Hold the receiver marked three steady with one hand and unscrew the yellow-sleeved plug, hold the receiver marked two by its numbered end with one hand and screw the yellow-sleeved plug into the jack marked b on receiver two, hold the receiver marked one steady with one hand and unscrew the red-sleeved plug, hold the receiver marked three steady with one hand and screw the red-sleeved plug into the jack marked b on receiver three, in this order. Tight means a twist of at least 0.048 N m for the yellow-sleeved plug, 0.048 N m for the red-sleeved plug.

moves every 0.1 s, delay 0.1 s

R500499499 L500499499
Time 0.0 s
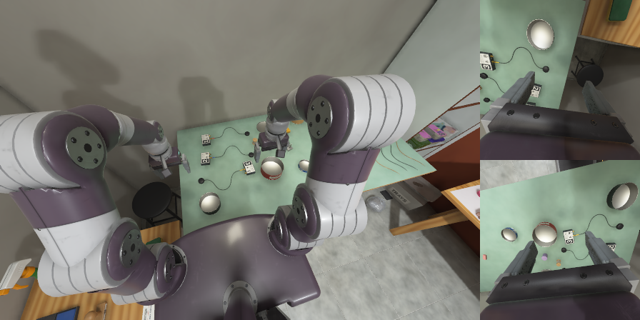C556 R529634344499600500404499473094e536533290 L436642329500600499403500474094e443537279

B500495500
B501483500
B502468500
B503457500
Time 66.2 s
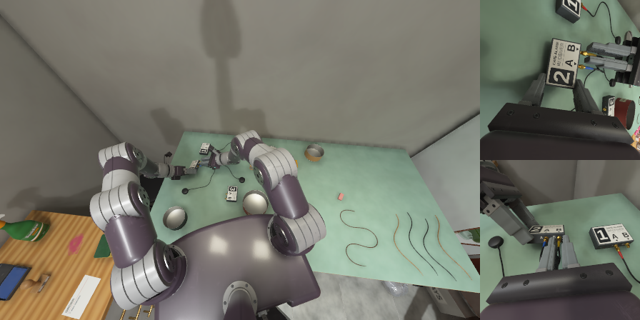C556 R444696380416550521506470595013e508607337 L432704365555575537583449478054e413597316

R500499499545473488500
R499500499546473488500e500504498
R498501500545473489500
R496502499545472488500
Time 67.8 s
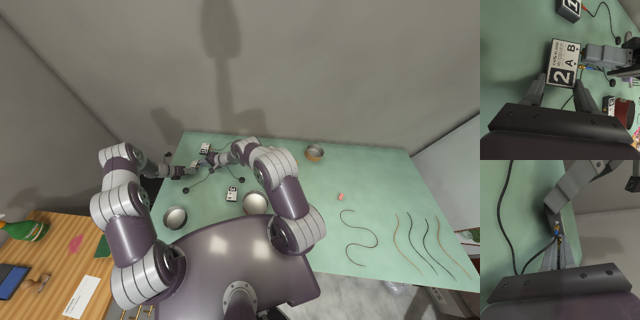C556 R442697380416550521456414526007e508610333 L432704365555575537583449478054e413597316

R500499499455527512500
R500499499455527512500
R501499499455527512500
R501498499455527512500
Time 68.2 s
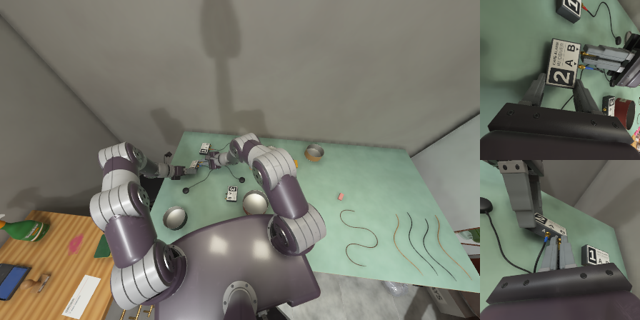C556 R442697380416550521493452587007e507609336 L432704365555575537583449479054e413597316

R501499499455527511500
R500499499455527511500
R500499499455528512500
R501499499454528512500
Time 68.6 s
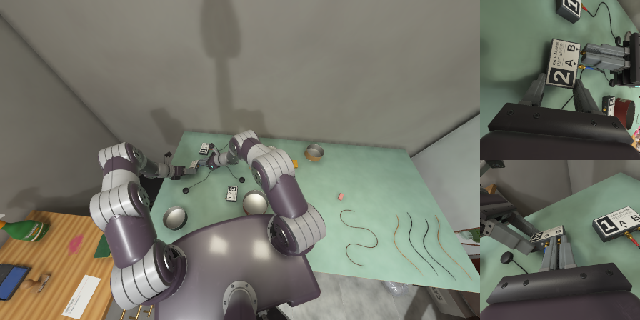C556 R441697380416550521536521591007e506607338 L432704365555575537583449478054e413597316

R501499499455527512500
R501499499455527512500
R500499499455527511500
R500499499455527511500
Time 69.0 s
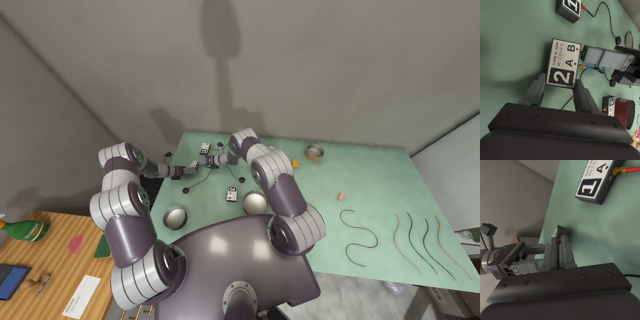C556 R442697380416550522554577535007e505607340 L432704365555575537583449478054e413597316

R501499499454528512500
R501499499454527512500
R501499499458525511500
R501499499474516506500
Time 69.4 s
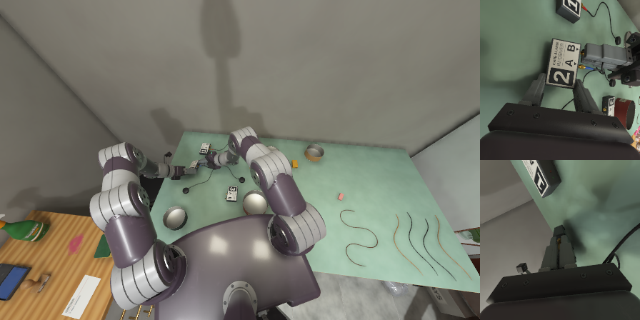C556 R442697380416550521537582456007e505606341 L432704365555575537583449479054e413597316

R500499499491505502500
hold
hold
hold
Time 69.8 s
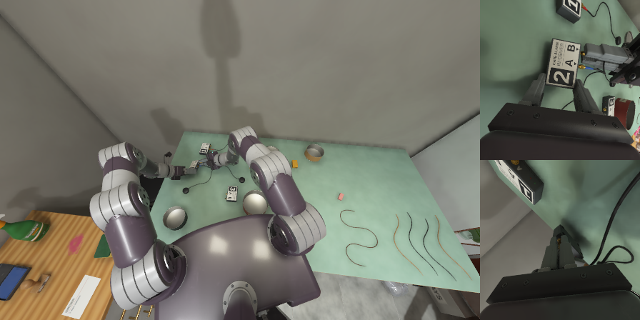C556 R441697380416550521529575441007e505606341 L432704365555575537583449479054e413597316

R501499499500500500510
R501499499500500500506
R501498499504498499500
R503497500520488495500
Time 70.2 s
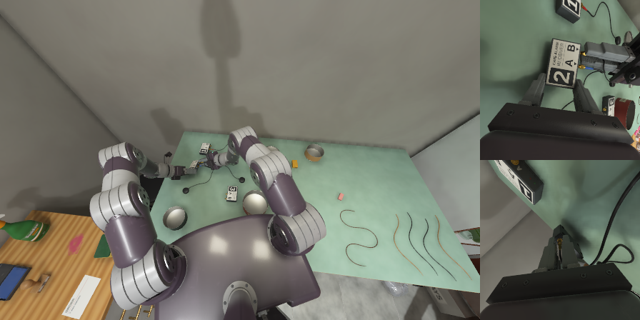C556 R441697380416550521530575441013e504606341 L432704365555575537583449478054e413597316

R505497500537478491500
R506497499544474489500
R505496498545473489500
R503497498545472488500
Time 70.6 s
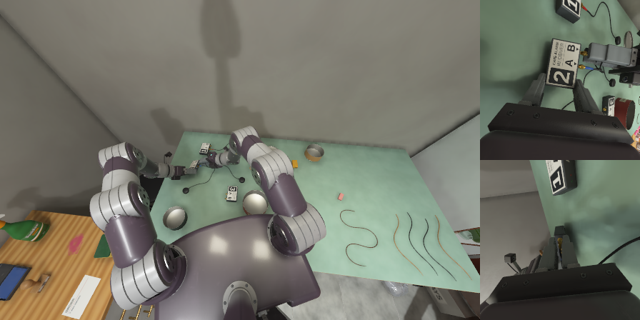C556 R443696380416550522551586501013e506605341 L432704365555575537583449478054e413598316

R501499499545473488500
R500499499546473489500
R500499499546472489500
R501499499546472488500
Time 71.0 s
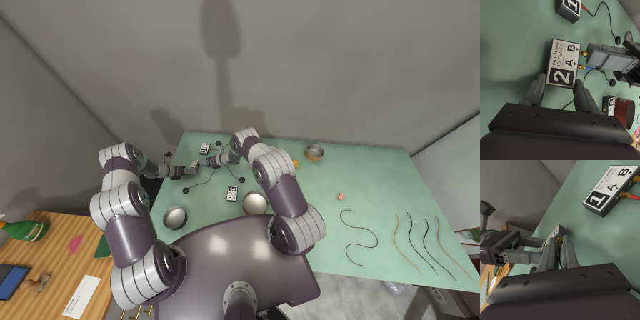C556 R443696380416550522548548573013e507605339 L432704365555575537583449478054e413598316

R502499499546473488500
R501498499545473489500
R500499499545472489500
R501499499545473489500
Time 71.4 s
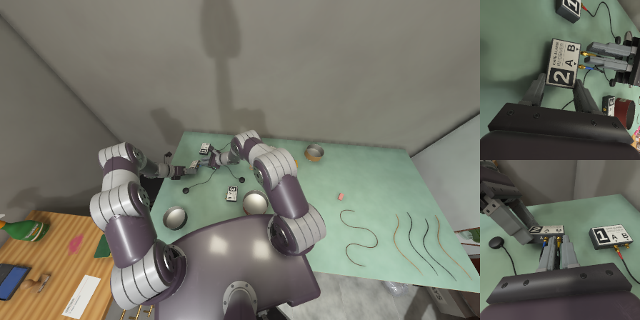C556 R443696380416550522512479597013e508606337 L432704365555575537583449478054e413598316

R501499499545473488500
R499500499546473488500
R497501500546472488500e499506498
R497502499545472488500
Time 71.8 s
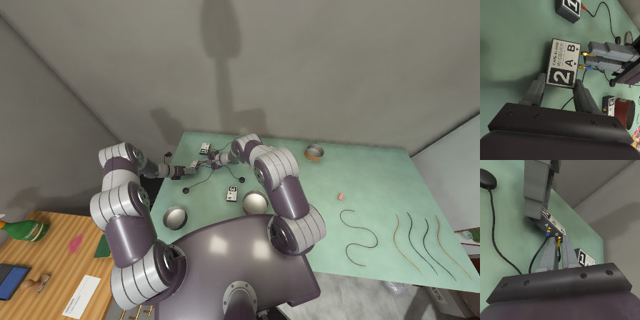C556 R443696380416550522469423556013e509608335 L432704365555575537583449478054e413597316

R497501498545473489500
R498499498545473489500
R500499499542475489486
R501499499526485493500
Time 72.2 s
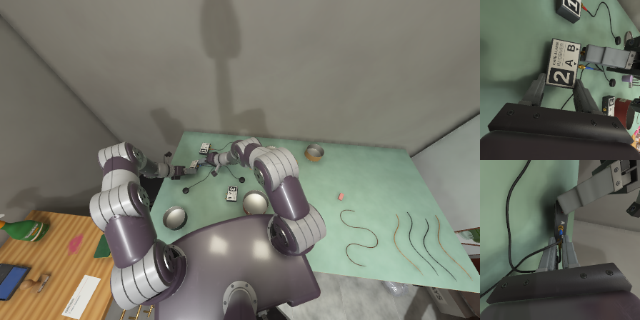C556 R441697379416550521446419479010e509611333 L432703365555575537583449478054e413597316

R501499499
R501499499501499500500
R501499499497502501500
R501499499480512505500
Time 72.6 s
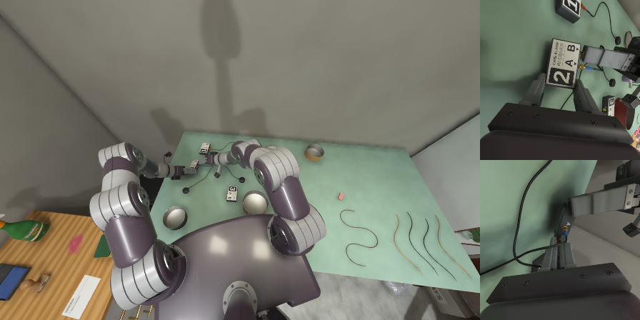C556 R441697380416550522445425463007e509611332 L432703365555575537583449478054e413597316

R501499499463522510500
R501499499456526512500
R501499499455527512500
R501499499455527512500
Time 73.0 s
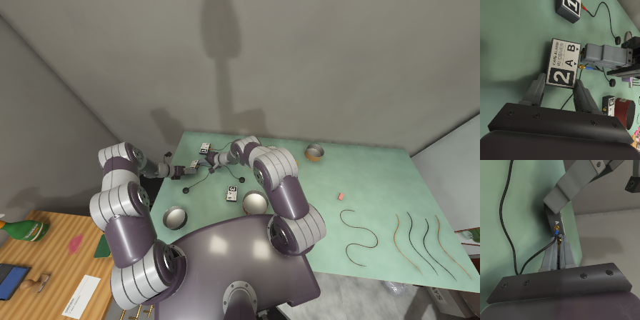C556 R441697380416550521456414526007e508610334 L432703365555575537583449478054e413597316

R500499499455527511500
R500499499455527511500
R501499499455528512500
R501499499455528512500
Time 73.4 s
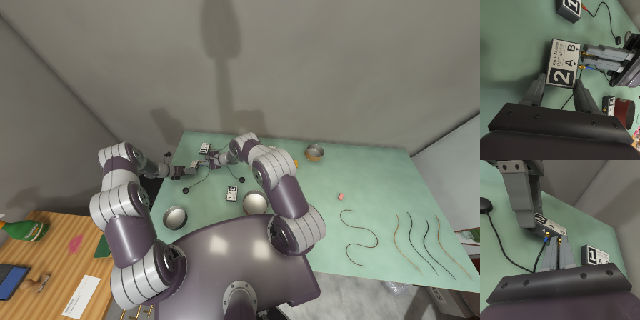C556 R441697380416550521493452587007e507608336 L432703365555575537583449478054e413597316

R501499499454527512500
R501499499455527512500
R501499499455527511500
R500499499455528511500
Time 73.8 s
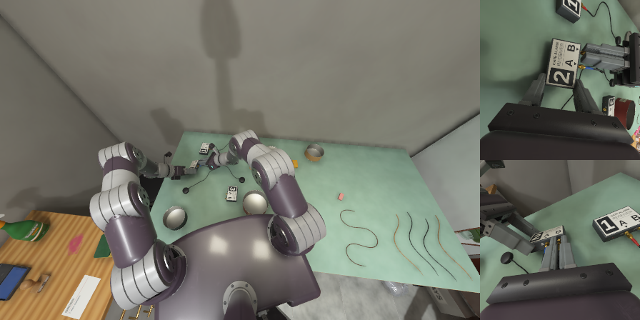C556 R442697380416550521536521591007e506607338 L432703365555575537583449478054e413597316

R500499499455528512500
R501499499454528512500
R501499499455527512500
R501499499455527512500
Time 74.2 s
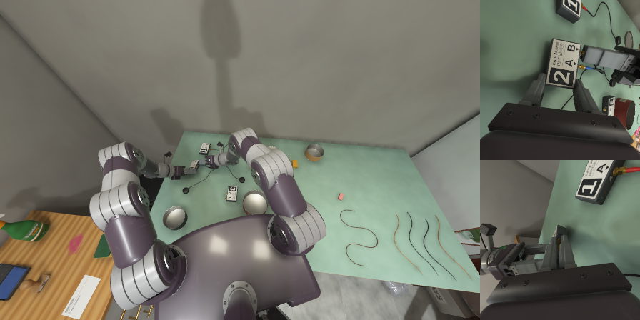C556 R441697380416550522555577534007e505606340 L432703365555575537583449478054e413597316

R501499499455527511500
R500499499454527511500
R500499499457525511500
R501499499475515507500
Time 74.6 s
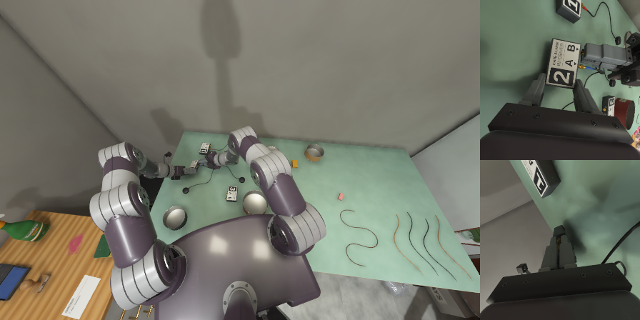C556 R441697380416550521533578448007e505606341 L432703365555575537583449479054e413597316

R501499499492505502500
hold
hold
R501499499500500500510
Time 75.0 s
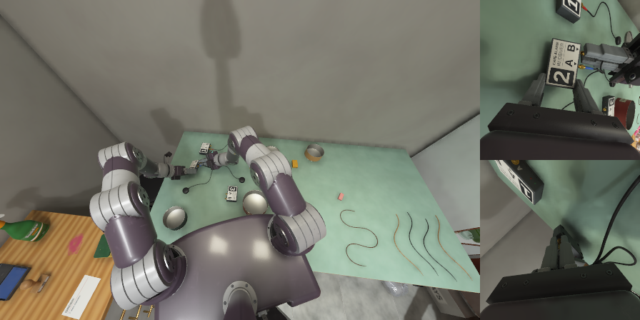C556 R441697380416550522530575441007e504606341 L432703365555575537583449478054e413597316

R501499499500500500506
R501498499504498499500
R503497500520488495500
R505497500536478491500
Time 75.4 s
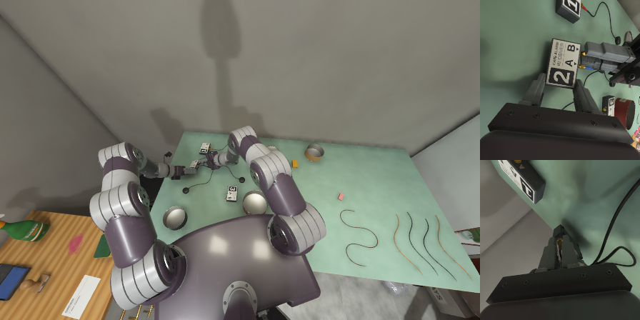C556 R442697380416550522533578447013e504605341 L432703365555575537583449478054e413597316

R505496499544474489500
R505497498546472488500
R503497499546472488500
R501499499545473489500
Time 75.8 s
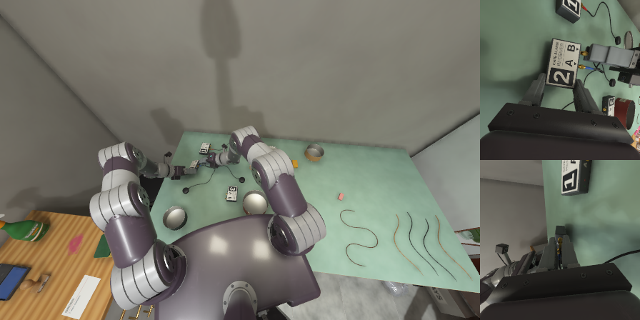C556 R443696380416550521554581522013e506605341 L432703365555575537583449478054e413597316

R501499499546473489500
R501499498545473489500
R501499499546472488500
R501499499545473488500
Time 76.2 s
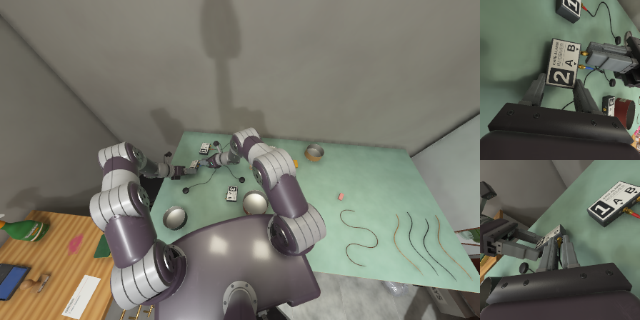C556 R443696380416550522541533585013e507605339 L432703365555575537583449478054e413597316

R501499499545472489500
R501499499545472489500
R501499499546473489500
R500499499546473488500
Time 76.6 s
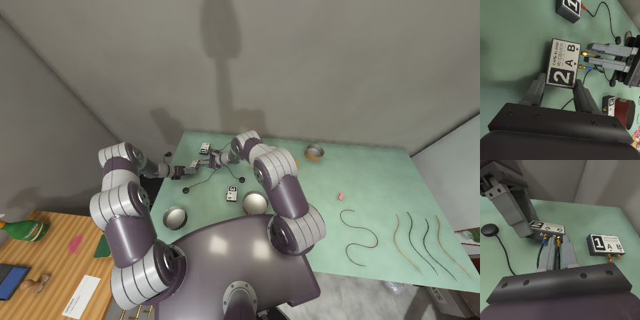C556 R443696380416550521501462592013e508607337 L432703365555575537583449478054e413597316

R499500499545473488500e500503499
R497501500545473488500
R496502499545473489500
R497501498545473489500
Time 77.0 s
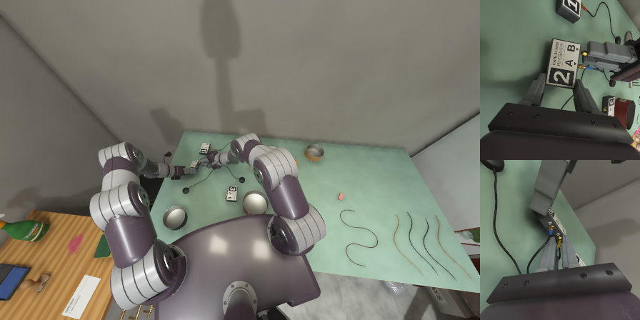C556 R442697380416550521457415529013e508609335 L432704365555575537583449478054e413597316

R499500498545473488500
R500499499542474489486
R501499499526484493500
R501499499509495498500
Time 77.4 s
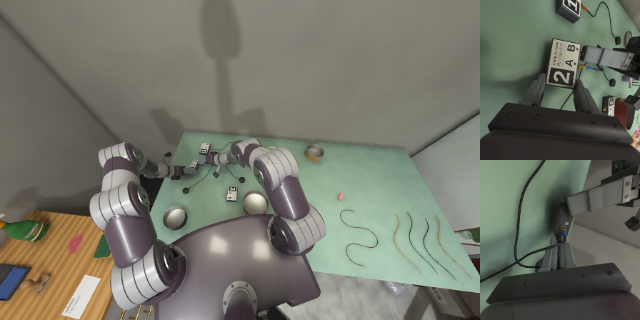C556 R441697380416550521446423466007e509611333 L432704365555575537583449478054e413597316

hold
R501499499496502501500
R501499499480512505500
R501499499463522509500
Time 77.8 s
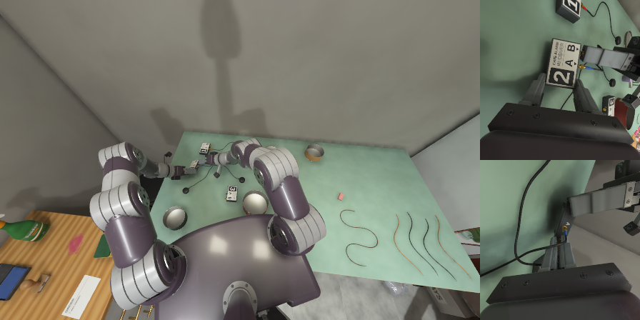C556 R441697380416550521446422469007e509611332 L432704365555575537583449478054e413597316

R501499499456527511500
R501499499456527512500
R501499499456527512500
R501499499455527512500
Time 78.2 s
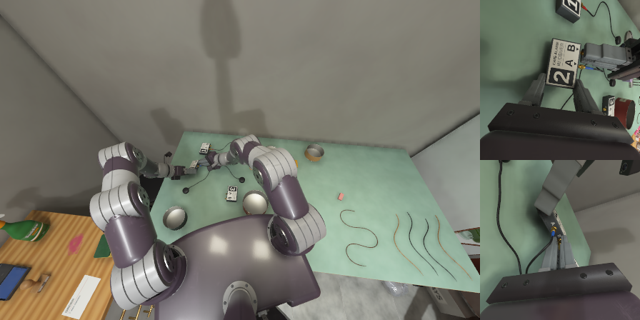C556 R441697380416550521463419545007e508610335 L432704365555575537583449478054e413597316

R501499499454527512500
R501498499454528512500
R501499499455528511500
R501499499455527511500
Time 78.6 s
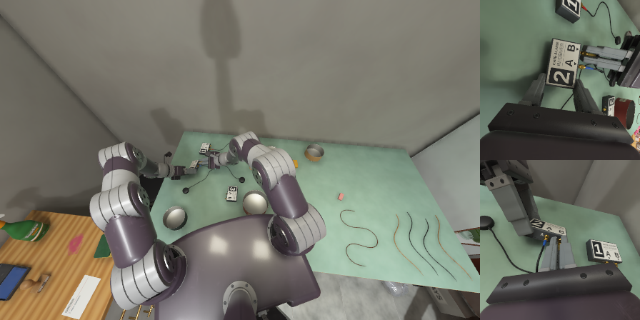C556 R441697380416550522505468595007e507608337 L432703365555575537583449478054e413597316

R501499499455527512500
R501499499455527512500
R501498499454528512500
R501499499455527511500
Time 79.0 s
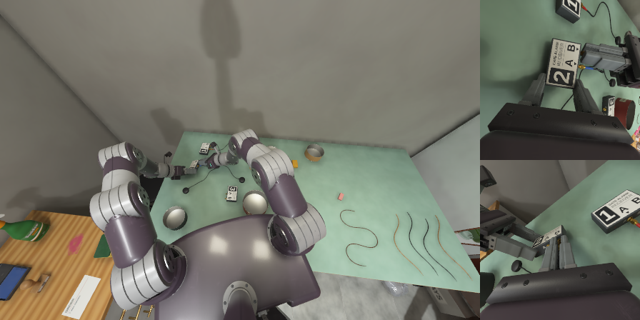C556 R441697380416550521544538581007e506607339 L432704365555575537583449478054e413597316

R500499499455527511500
R501499499455527512500
R501499499455527512500
R501499499454528511500
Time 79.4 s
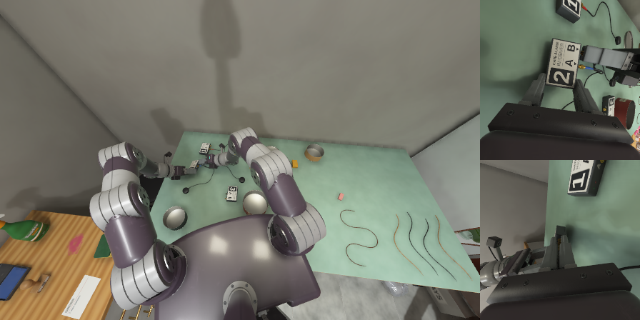C556 R441697380416550521553583515007e505606340 L432704365555575537583449478054e413597316

R501499499455527511500
R501499499458525511500
R501499499474516507500
R501499499491505502500
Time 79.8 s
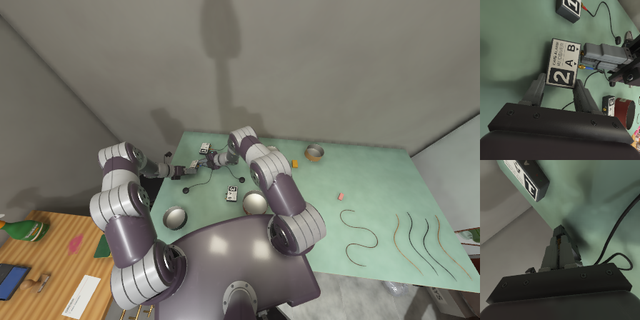C556 R441697380416550522531577444007e504606341 L432704365555575537583449478054e413597316

hold
hold
R501499499500500500510
R501499499500500500506 L501498499501500500500
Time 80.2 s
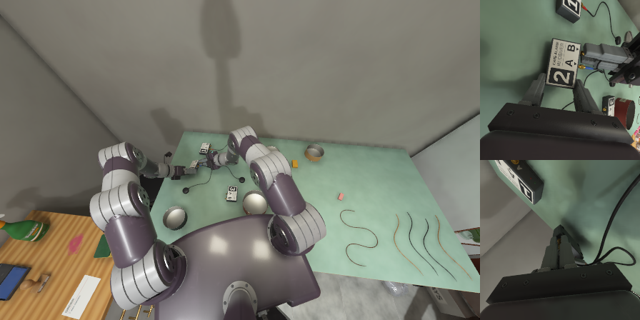C556 R441697380416550521530575441008e504606341 L432704365555575537583449478054e413597316

hold
hold
R501498499504498499500
R503497500520488495500
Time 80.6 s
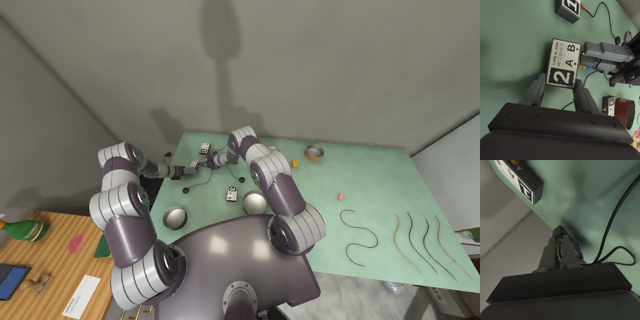C556 R441697380416550521530575441013e504606341 L432703365555574538583449478054e413597316

R505497500536478491500
R505496499544474489500
R505496498546473489500 L501499499
R503498498546472489500
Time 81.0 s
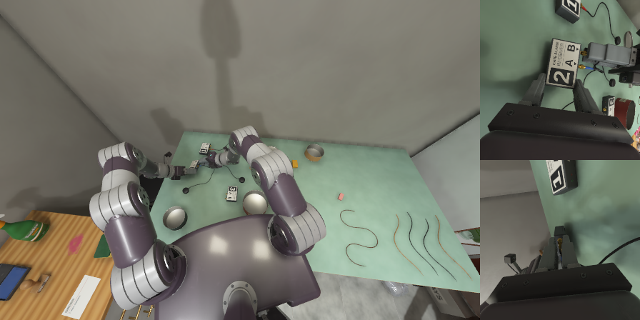C556 R443696380416550522551586501013e505605341 L432703365555574537583449478054e413597316

R501499499546472488500
R501499499545473488500
R501499499545473489500
R501499499546473489500
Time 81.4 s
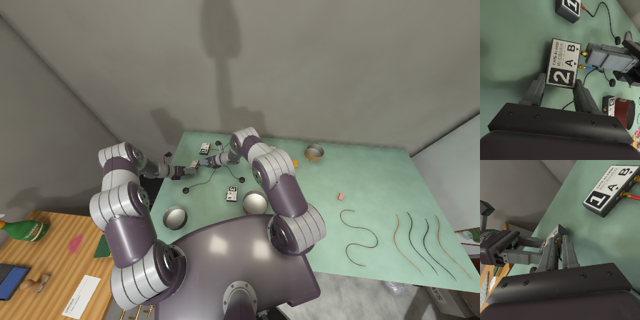C556 R443696380416550521548548573013e507605340 L433704365555574537583449478054e413597316

R501498499546473489500
R501499499545473488500
R501499499545473488500
R500499499545472489500
